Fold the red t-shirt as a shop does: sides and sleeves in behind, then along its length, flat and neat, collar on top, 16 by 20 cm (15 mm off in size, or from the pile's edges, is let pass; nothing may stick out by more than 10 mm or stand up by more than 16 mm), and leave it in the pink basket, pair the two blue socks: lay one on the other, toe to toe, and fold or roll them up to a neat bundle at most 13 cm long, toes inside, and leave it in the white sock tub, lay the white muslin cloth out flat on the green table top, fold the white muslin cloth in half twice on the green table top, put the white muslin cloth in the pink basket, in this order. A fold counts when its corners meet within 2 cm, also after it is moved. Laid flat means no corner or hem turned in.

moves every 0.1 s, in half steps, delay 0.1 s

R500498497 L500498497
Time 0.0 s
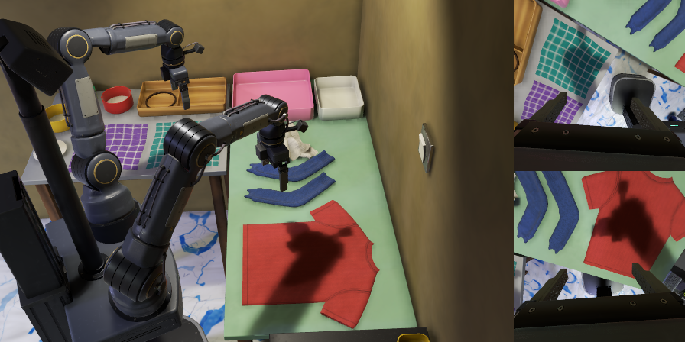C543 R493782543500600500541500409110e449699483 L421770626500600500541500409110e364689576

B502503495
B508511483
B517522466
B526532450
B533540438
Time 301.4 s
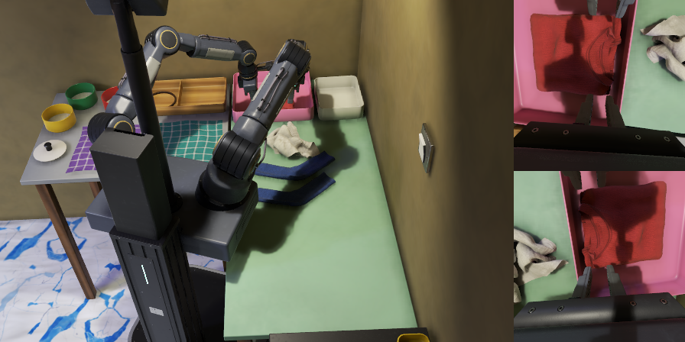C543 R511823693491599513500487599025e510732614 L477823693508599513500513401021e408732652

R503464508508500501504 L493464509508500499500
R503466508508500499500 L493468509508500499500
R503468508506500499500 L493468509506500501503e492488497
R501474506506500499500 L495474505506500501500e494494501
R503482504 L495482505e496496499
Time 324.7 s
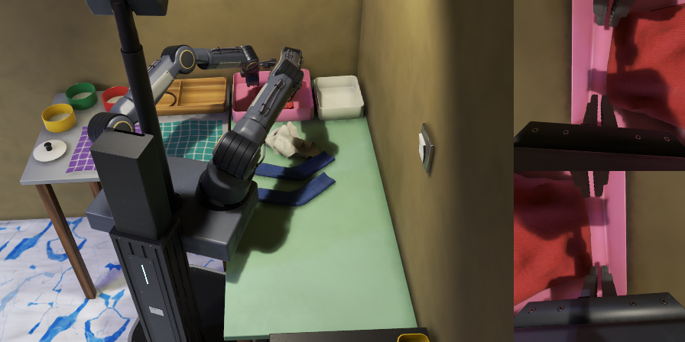C543 R508831733493581559500441581007e505756626 L478831734508583555500556417005e419752653

R496528503 L496528503
R500522502 L498522502
R498516502 L498516502
R500508500 L498508500
R498502498
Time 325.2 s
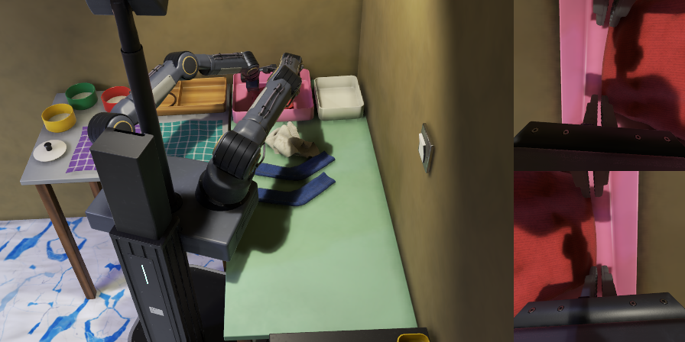C543 R508837734493581559500441581007e503762627 L478837735508583555500556417005e420757653

hold
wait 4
R498496498
hold
hold
hold
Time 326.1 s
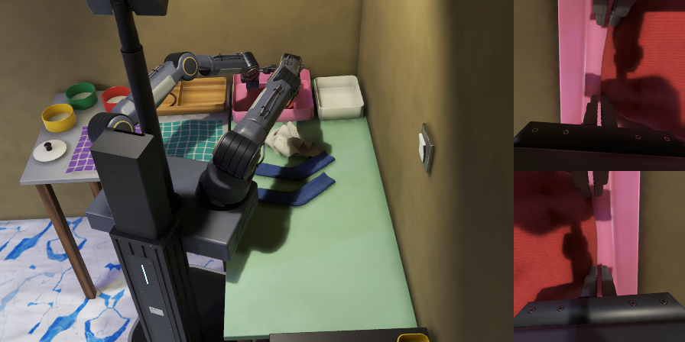C543 R508837735493581559500441581007e503762627 L478837735508583555500556417005e420757653

L498500498
R498500498
R498502500 L498502498
R498502500 L498502500
hold
R498500498
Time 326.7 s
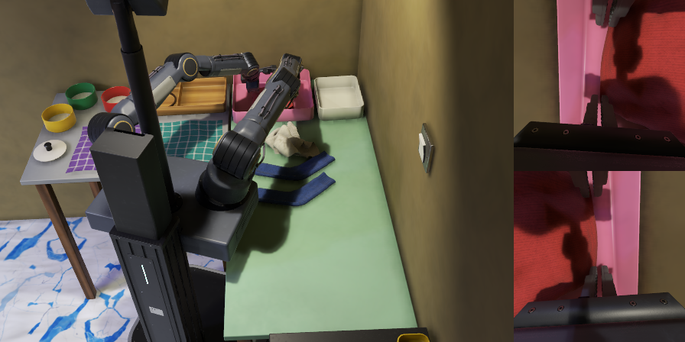C543 R508838735493581559500441581007e502763627 L478838735508583555500556417005e420758653

R498500498 L498500498
R498502500
L498502500
hold
hold
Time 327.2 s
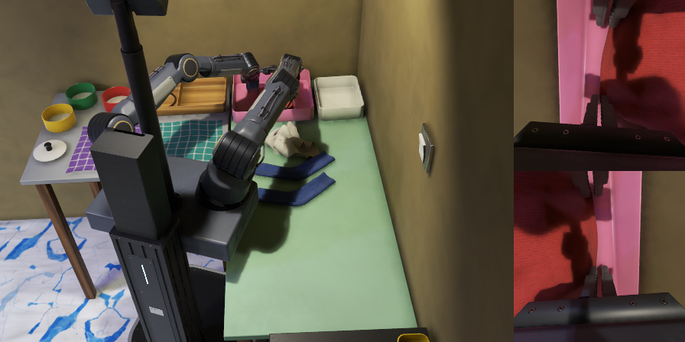C543 R508838736493581559500441581007e502764628 L478838736508583555500556417005e420759653

hold
R497486496 L497486496
R497474494 L497474494
R497464494 L499464494
R497464494 L499464494
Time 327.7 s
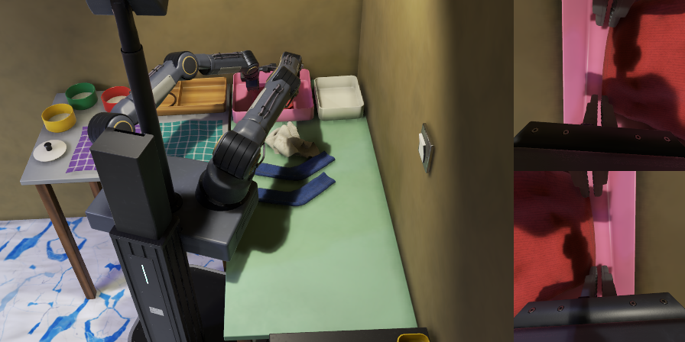C543 R508834735493581559500441581007e503760627 L478834735508583556500556417005e419755653

R499464494 L499464494
R499468494 L497468494
R499478496 L497478496
hold
hold
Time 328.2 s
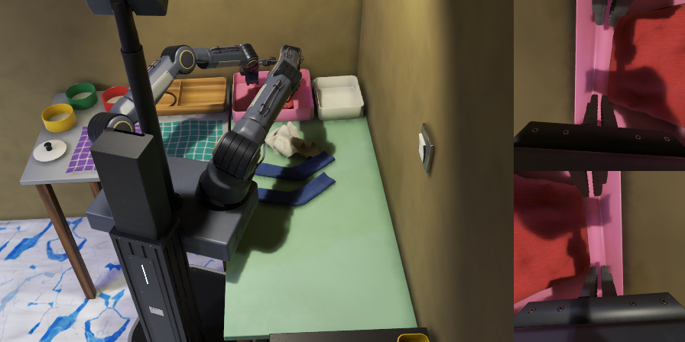C543 R508828735493581559500441581007e504755626 L477828735508583555500556417005e418750652

hold
R501486490498500500506 L499486490498500500504
R501472482496500501507 L497472482496500499509
R506456473492500501500 L496456472494500499500
R507448467490500501513 L493448465490500499511
R510442460488500500500 L492442459488500500500
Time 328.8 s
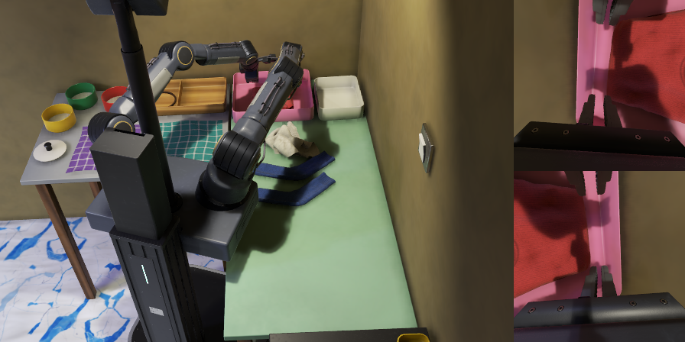C543 R509823731493583555500444583018e506748623 L477823731509585553500553415020e416742652

R510440454486500500535 L489440455486500500534
R509440450482500499500 L489440453480500503500
R509444448477502497540 L489444453472498504540
R509448448477502495536 L489448455468498505535
R507454450477502497537 L490454459470498504537
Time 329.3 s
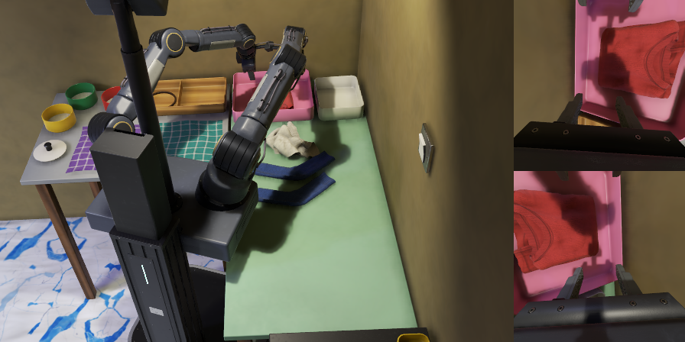C543 R512808719494591542500458591070e506734618 L475808720507593537500537407071e411733651

R506464459481500497500 L491464465477500505500
R504474469488500498500 L492476473482500505500
R501484482492500499500 L494486485490498501500
L497494492496498501500
hold
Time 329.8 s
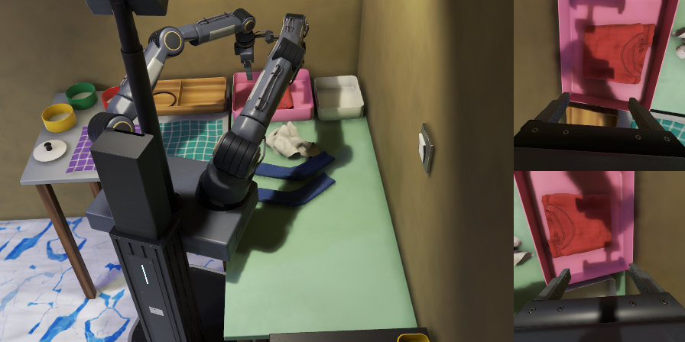C543 R514801711496595531500469595100e505731617 L474801713504598521500521402100e412733650

L498500498
R497500496500500500495 L498500498500500500495
R497506492 L499506492
R498514486496500501486 L500514486498500498485
R497526480492500499500 L501524480496500499500
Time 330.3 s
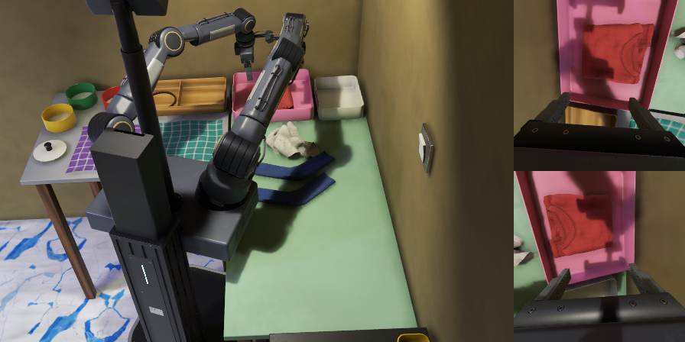C543 R513802711496595530500470595094e505730617 L474802712503598521500521402100e412733650

R495534477490500499487 L502532475494500499473
R494540475490500499500 L504540471492500499500
R496542474488500500488 L504542471492500499489
R496546474486500500500 L504546471492500499500
R495546477488500502489 L502546473492502499488
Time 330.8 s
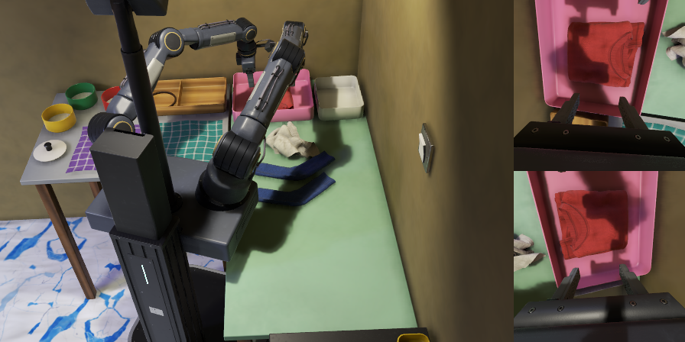C543 R513812705496598521500479598062e506734618 L475812706504599514500514401063e412735652

R495546479488500502500 L503546477492502497500
R495546480488500500493 L503546479492500497493
R495546482488500500500 L501548482492500499500
R496546484488500500500 L502548484494500499500
R496550484488500500500 L502548486494500499500
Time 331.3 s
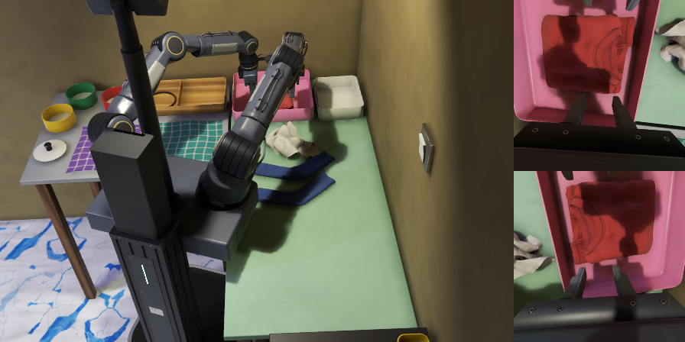C543 R512825700495599510500490600044e505741622 L476825701505600507500507400044e413741654

R494550487488500500500 L500550486492500499497
R497548490490500499500 L501548490
R497542496494500501497 L499542496496500501500
R497534496498500500497 L499534496
R498524498 L498526498
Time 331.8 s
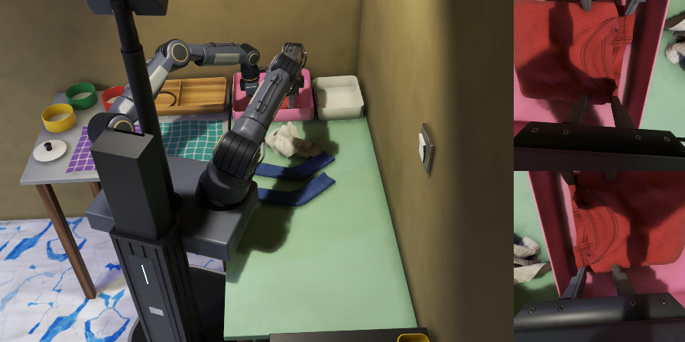C543 R511837699495600501500499600044e503751625 L477837699505600502500502400041e415750655

R500512498
hold
L498498498
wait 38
R498498498500500500496 L498500498500500500496
L498500500496500499500
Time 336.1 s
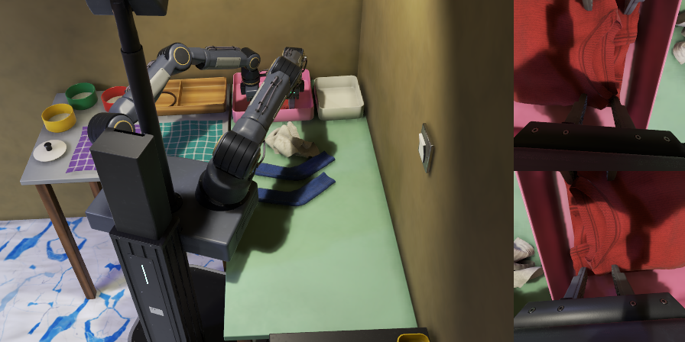C543 R512840699495600501500499600041e503752625 L477840699505600502500502400041e415751655

R496498501498498500490 L498500500492498499490
R498500502498498500490 L498500502494498499490
R499500504500500500497 L498500502496500501490
R498498502 L498498502
R498498502500500500495 L498498502500500500497
